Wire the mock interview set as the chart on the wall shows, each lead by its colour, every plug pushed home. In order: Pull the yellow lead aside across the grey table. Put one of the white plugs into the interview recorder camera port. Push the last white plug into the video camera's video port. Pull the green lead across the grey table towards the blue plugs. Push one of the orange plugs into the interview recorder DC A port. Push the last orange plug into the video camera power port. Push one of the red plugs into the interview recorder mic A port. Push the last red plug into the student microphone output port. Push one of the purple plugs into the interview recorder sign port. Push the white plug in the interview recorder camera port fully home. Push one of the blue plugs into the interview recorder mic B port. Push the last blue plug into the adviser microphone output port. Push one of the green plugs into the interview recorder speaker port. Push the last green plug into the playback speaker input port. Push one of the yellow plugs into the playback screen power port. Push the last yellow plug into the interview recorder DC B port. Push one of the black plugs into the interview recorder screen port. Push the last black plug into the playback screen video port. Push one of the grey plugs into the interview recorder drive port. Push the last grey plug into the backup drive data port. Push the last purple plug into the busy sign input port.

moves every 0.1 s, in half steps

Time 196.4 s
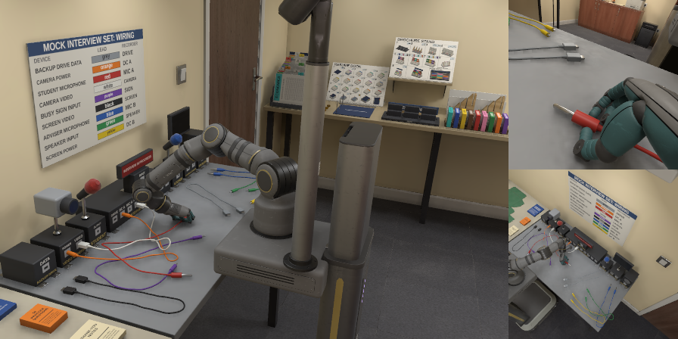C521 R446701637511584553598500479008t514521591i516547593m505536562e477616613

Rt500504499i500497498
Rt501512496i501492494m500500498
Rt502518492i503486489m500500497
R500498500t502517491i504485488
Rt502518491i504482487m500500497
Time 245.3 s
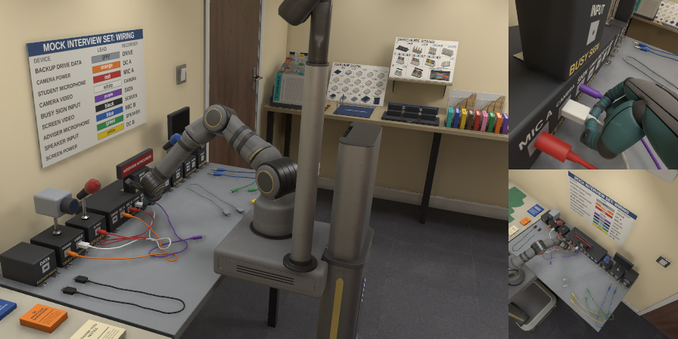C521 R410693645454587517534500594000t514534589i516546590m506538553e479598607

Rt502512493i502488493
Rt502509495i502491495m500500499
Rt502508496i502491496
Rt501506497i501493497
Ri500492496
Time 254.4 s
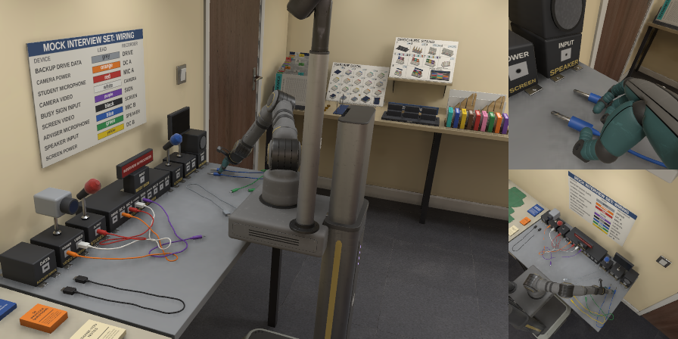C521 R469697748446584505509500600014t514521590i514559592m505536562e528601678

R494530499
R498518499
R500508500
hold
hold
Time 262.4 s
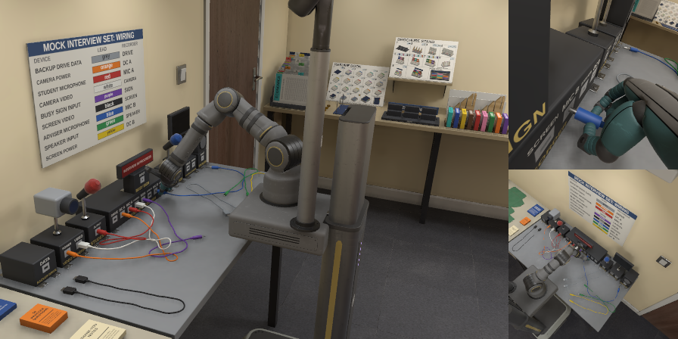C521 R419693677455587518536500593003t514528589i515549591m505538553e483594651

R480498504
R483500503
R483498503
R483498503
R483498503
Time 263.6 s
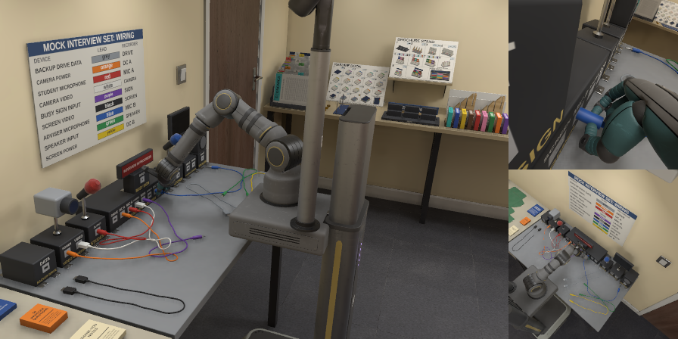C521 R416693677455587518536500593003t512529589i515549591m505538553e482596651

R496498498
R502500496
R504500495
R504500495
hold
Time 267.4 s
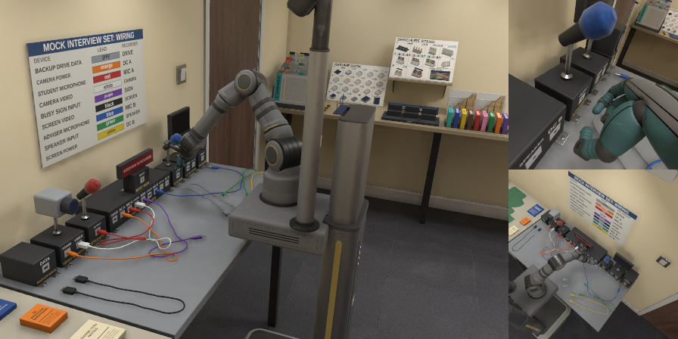C521 R433674698452586514527500596012t514522591i514557591m505537562e500578652

R573482621501488503500e557488525
R573488621501488503500e554498531
R573494621501488503500
R572498622501488503500
R572500622501490503500
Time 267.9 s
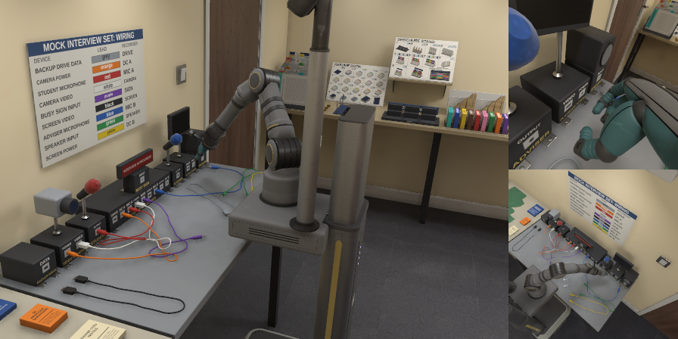C521 R449672726449585509518500598012t514522591i514557591m505537562e512577658

R572504622501490503500
R571508620501488503500
R571512620501488503500
R568518616501490503500
R563526608501490503500
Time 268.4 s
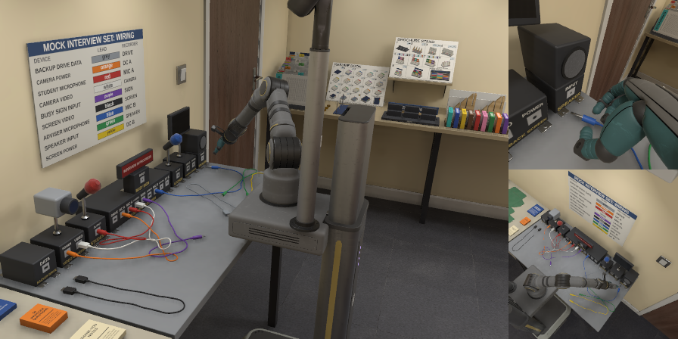C521 R465675752447585505509500600012t514522591i514557591m505537562e521587670

R554536595501492503500
R544542577501492503500
R533546559
R521546540
R511542525
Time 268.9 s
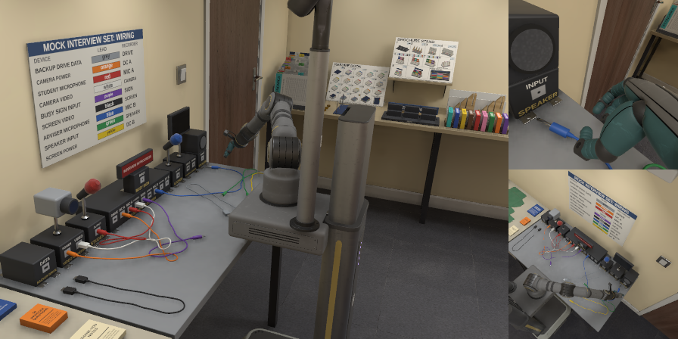C521 R474685767446584502504500600012t514522591i514557591m505537562e527603679

R505530513
hold
hold
R498500499
hold
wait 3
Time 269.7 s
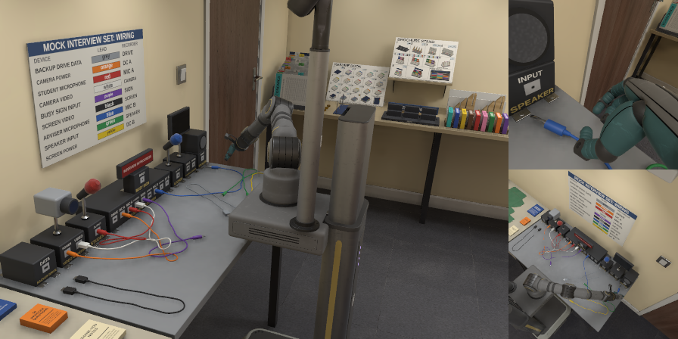C521 R475688768446584503505500600012t514522591i514557591m505537562e527607681

R496498498
hold
hold
hold
R480506500t500498500i500501501
R462514501
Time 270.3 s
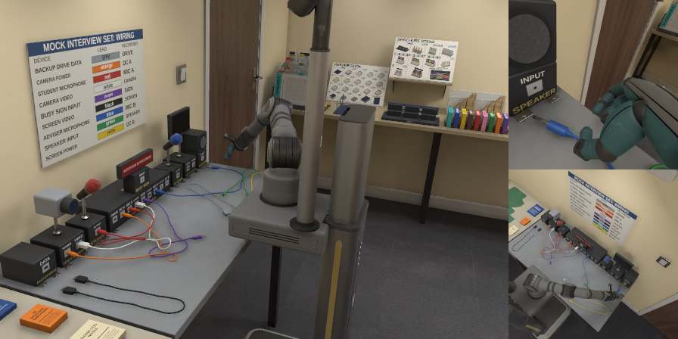C521 R473688768446584503505500600013t514521591i514558592m505537562e526607681

R449530501t500499500i500501500
R453542503
R464550501499498502500
R478550501
R489540500
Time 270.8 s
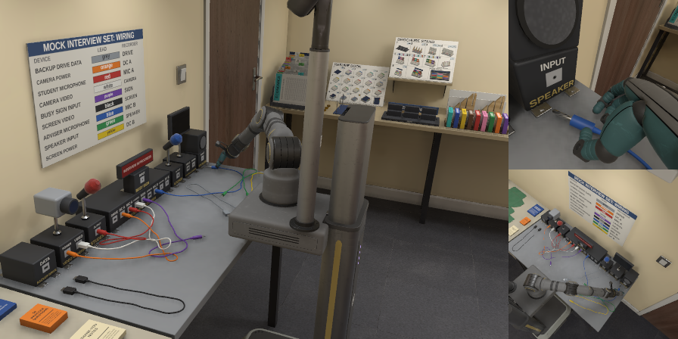C521 R464698769445583502504500600014t514521591i514558591m505537562e519616682

R496530500
R500516500
hold
hold
R498500499
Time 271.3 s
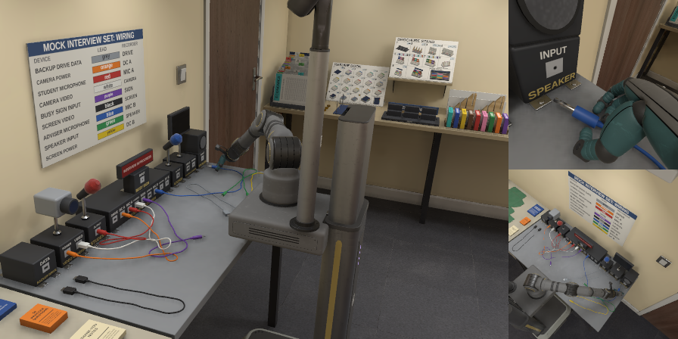C521 R464701769445583502504500600014t514521591i514558591m505537562e519620682

Rm500500501
Rt500503500i500497500
Rt500505500i500495500
hold
Ri500495500
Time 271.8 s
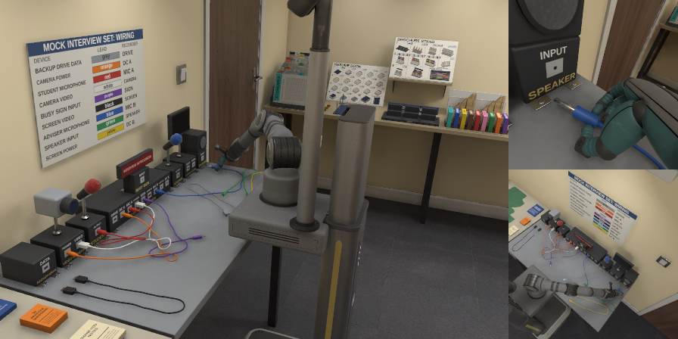C521 R464701769445583502504500600008t514525591i515554592m505536562e519620682

Ri500495500
Rt500501500i500495500
Rt500502500i500500499
Rt501502498i501497498m500500499
Rt501509495i502490495m500500498
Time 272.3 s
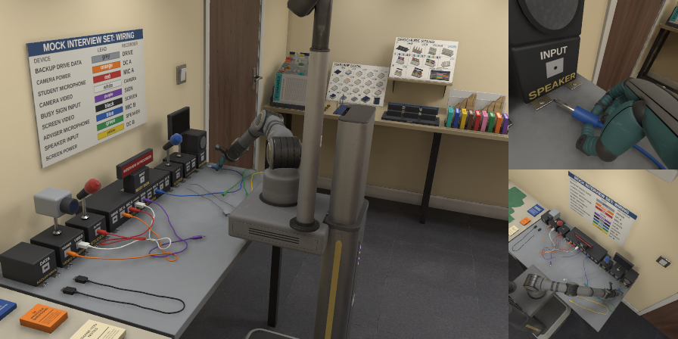C521 R464701768445583502504500600005t514526591i515551591m505537562e519620682

Rt502514491i503485491m500500497
Rt502516491i503485490m500500497
Rt502516492i503484491m500500497
Rm500500497
R501498498t501512495i502488494
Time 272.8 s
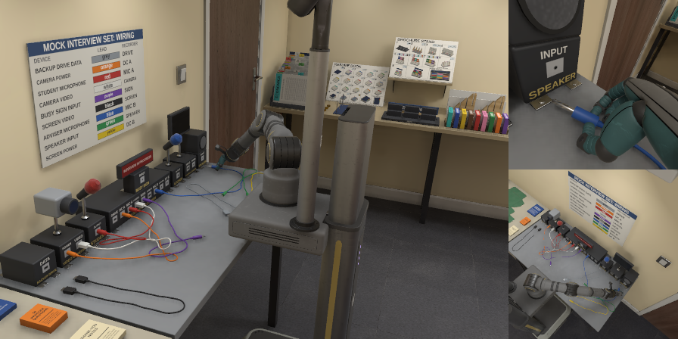C521 R464701768445583502504500600002t515528590i516549591m505537557e519620682

Rt501508497i502492496m500500497
Rt501506497i501493496
R501494498m500500498
R510480493t501507497m500500498
R516460485
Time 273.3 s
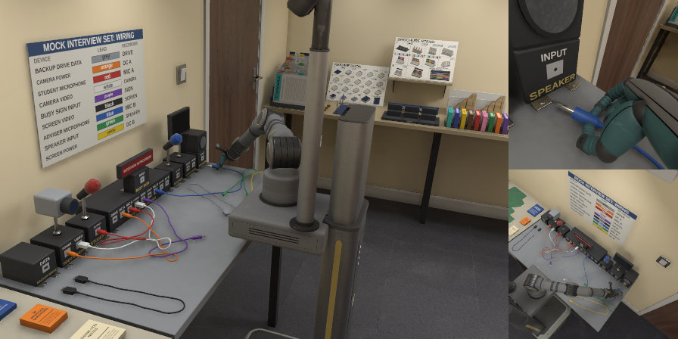C521 R465699768445583502504500600004t515527590i515549591m505537554e520618682

R517438468501504498500
R504422447499508497500m500501499
R486420419499516497500t501508497i502492496
R471430395499520497500t501510496i502490495e490386449
R458454374499522497500t501512494i502489493e484404449
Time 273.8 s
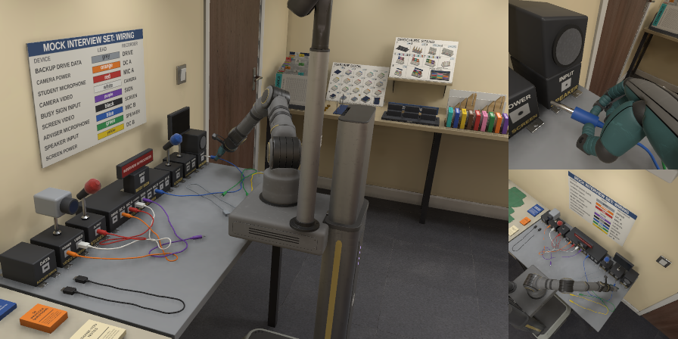C521 R463683752446584508514499599004t514527590i516549591m505538553e523596676

R453476365497520497500t502514493i502487492e476426452
R451498361497520497500t503515492i502486490e464448458
R452510364497520497500t503517491i501484489e459466464
R457526377497520497500e457488478
R459538396499516497500i503485490
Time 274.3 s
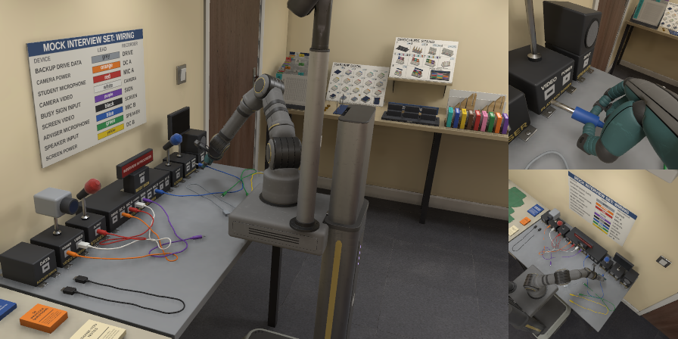C521 R453684723450585515529500596003t514528590i516548591m505538553e517585667

R459548426499512497500
R453546453499508497500t503515493i502486492
R454538479t503510496i502490495
R460524495t502507498i501493497m500500499
R475512502
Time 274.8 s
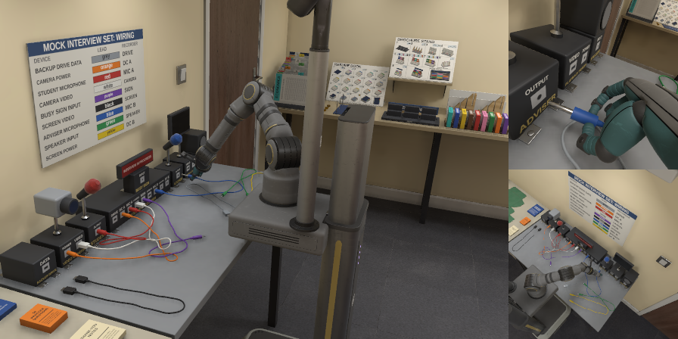C521 R445692715452586517534500594004t515527590i518549592m505538552e507591669

Ri499492495
Rt502507497
hold
Rt501508496i501493496m500500501
hold
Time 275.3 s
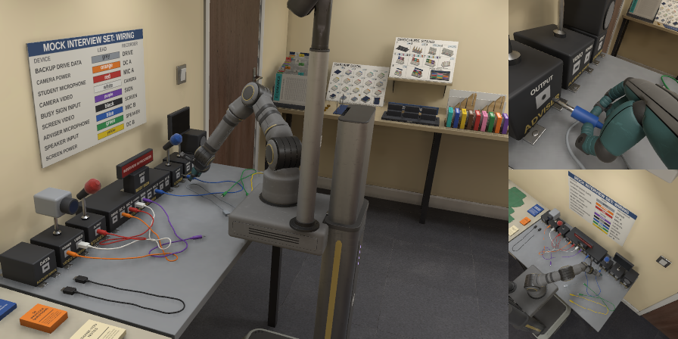C521 R443693715452586517534500594004t515527590i515549591m505538552e506592669

hold
hold
R499500502
R501500503
hold
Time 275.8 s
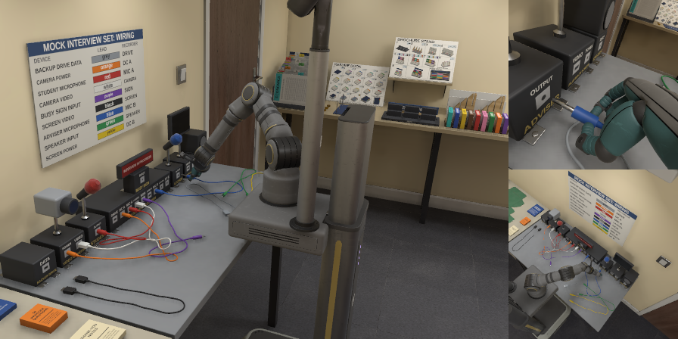C521 R443693715452586517534500594004t515527590i515549591m505538553e506592669

hold
hold
hold
hold
hold
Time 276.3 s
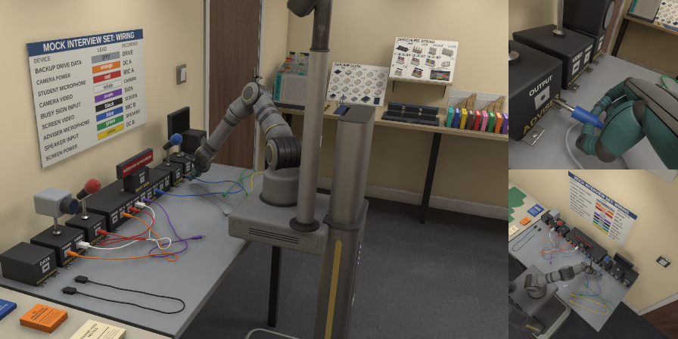C521 R443693715452586517534500594004t515527590i515549591m505538553e506592669

hold
hold
hold
hold
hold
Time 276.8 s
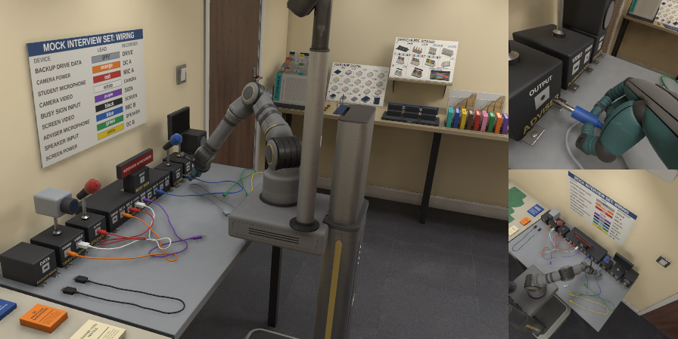C521 R443693715452586517534500594004t515527590i515549591m505538553e506592669

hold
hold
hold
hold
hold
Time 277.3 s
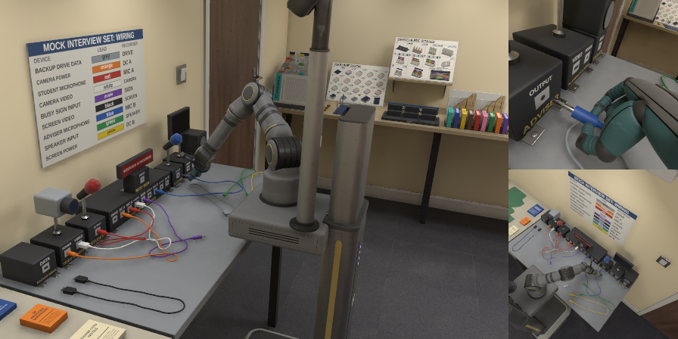C521 R443693715452586517534500594004t515527590i515549591m505538553e506592669

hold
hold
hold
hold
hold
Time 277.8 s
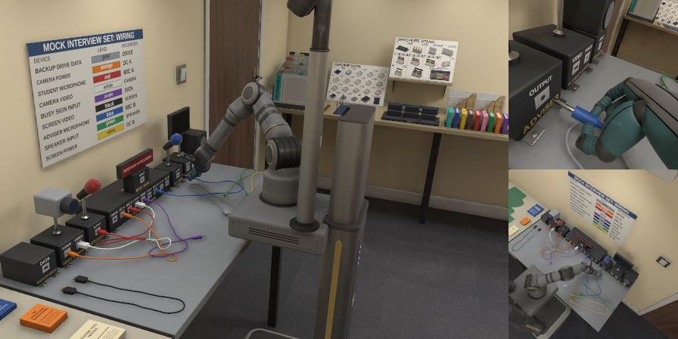C521 R443693715452586517534500594004t515527590i515549591m505538553e506592669

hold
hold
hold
R495500502497500497500
R489500506497500492500
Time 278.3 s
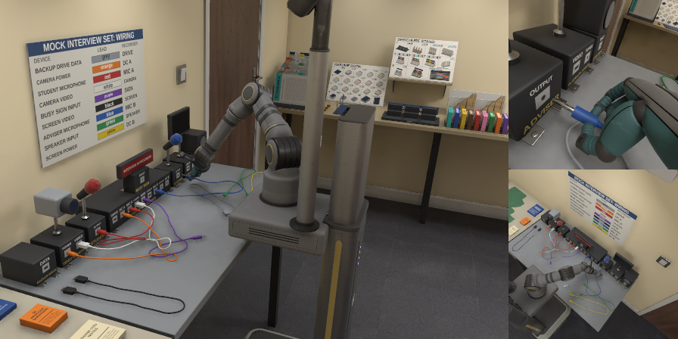C521 R443693716453587516534501594004t515527590i515549591m505538553e506592669

R485502509495500487500
R484502506495498487500
R487502505
R489500504
R491498505t500507498
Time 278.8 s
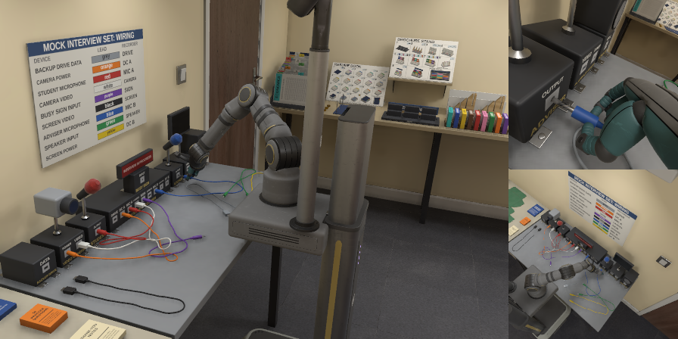C521 R440693717459590514533501594004t515527590i515549591m505538553e503594669

R492498503
hold
R497500501
hold
hold
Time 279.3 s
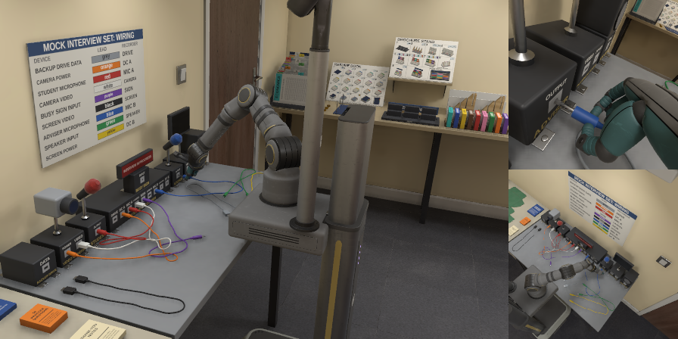C521 R439693717458590514533501594004t515526591i515549591m505538553e503594669

hold
hold
hold
hold
hold
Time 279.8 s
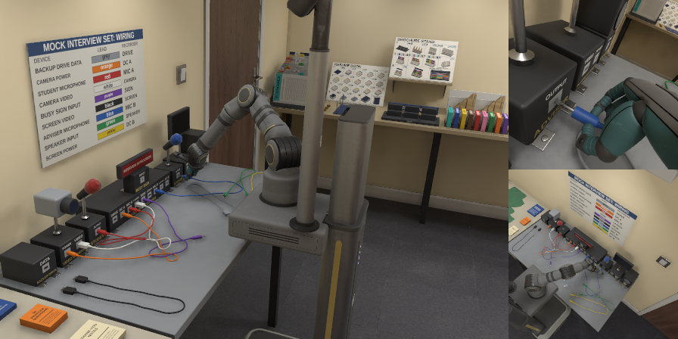C521 R439693717458590514533501594004t515526591i515549591m505538553e503594669

hold
R495498502
R492498503
R487500505
R482500505
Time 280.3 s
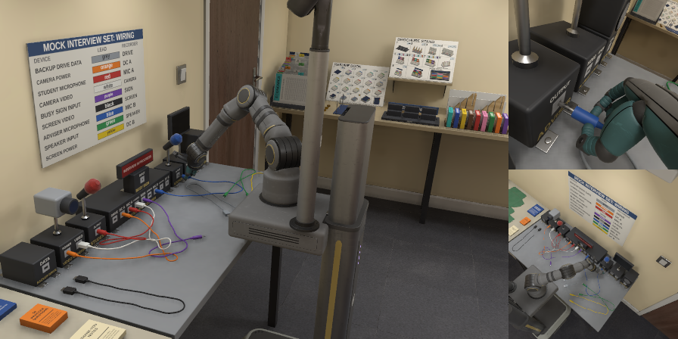C521 R438693718459590514533501594004t514526591i515549591m505538553e502595669

R479500508
R474498508t502509496i502492495
R477498507500500500500t502510495i502490494
Rt502512494i502489493
R488498503t503514494i503487493
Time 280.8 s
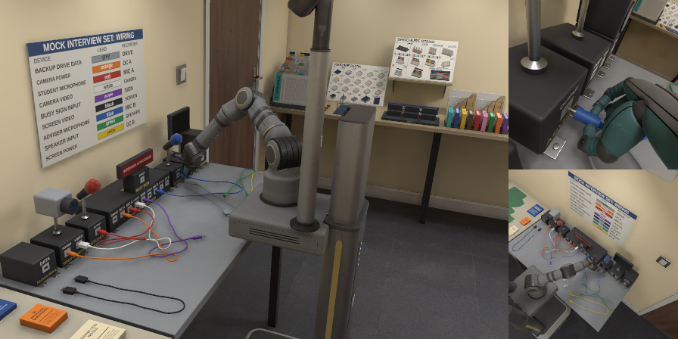C521 R435693719459590514534501594004t513527590i518549591m505538553e500597669

R483500503t504515493i502486492
R481498503t504517492i501484490
R481500503
R480500504
R479500504
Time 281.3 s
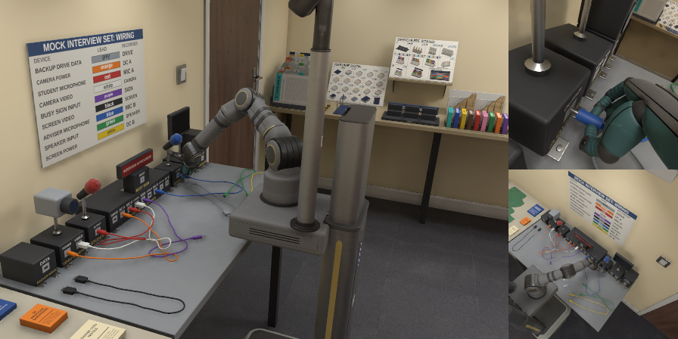C521 R434693719459590514534501594003t512527589i515548591m505538553e500598669

R477498503
R479500502
R482500501
R482500501
hold
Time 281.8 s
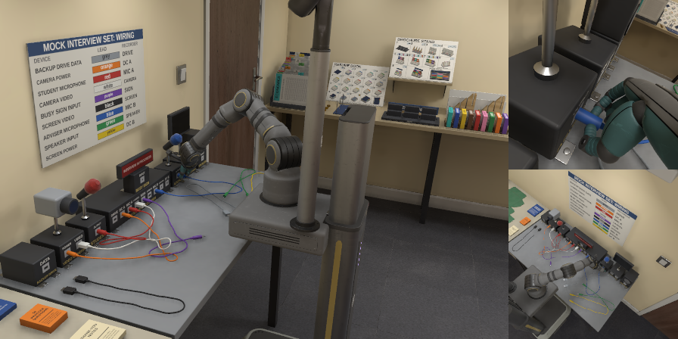C521 R432693720459590514534501594003t512528589i515548591m505538553e498599669

hold
hold
hold
R490500498
R495500496
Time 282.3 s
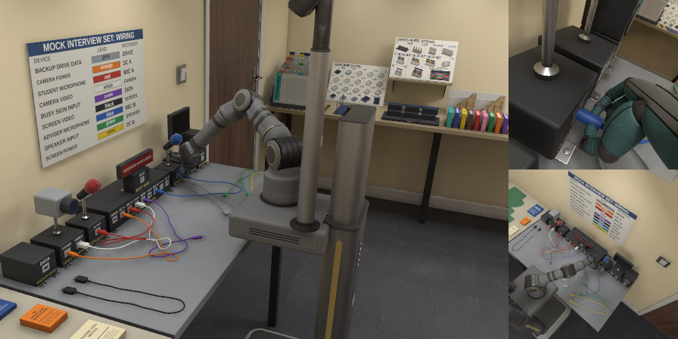C521 R432693720459590514534501594003t512528589i515549591m505538553e498599669

R500500496
R505500494
hold
Rt503516491
hold
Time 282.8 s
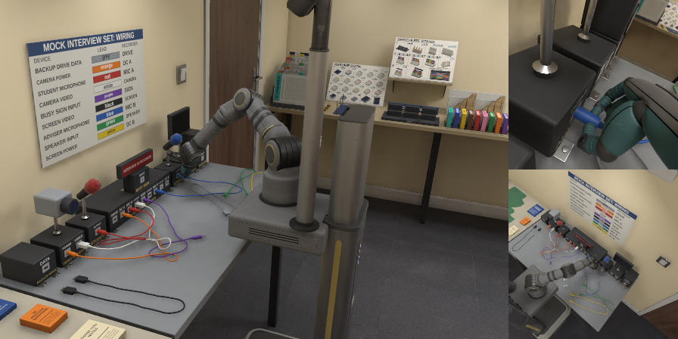C521 R433693719459590514533501594003t514528590i515549591m505538553e499598669

hold
R500498500
hold
hold
hold
